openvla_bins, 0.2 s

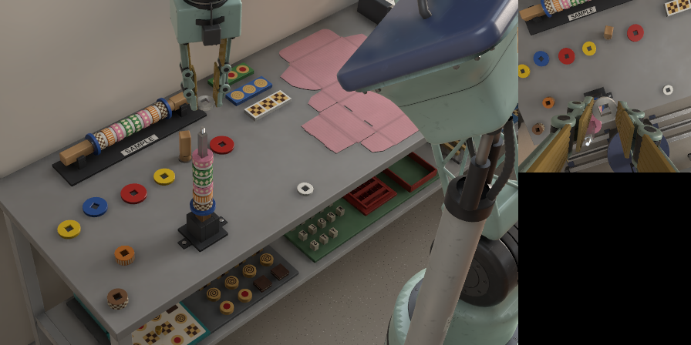R -107 -155 1719, -5 69 72, 97 -15 21, 37. Base. Camera 1463, 4 -70 -71

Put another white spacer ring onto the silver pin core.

125 143 104 128 128 128 45 128 128 128
